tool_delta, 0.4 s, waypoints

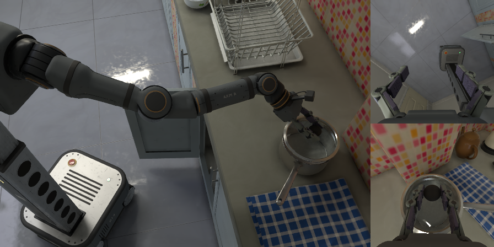R 371 919 564, 74 58 -35, -43 0 -90, 38. L -744 773 1159, 0 100 0, 90 0 -43, 106. Camera 1477, -3 84 55, 100 3 0

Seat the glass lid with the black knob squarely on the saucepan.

R486500509500500500491 L500500500500500500500
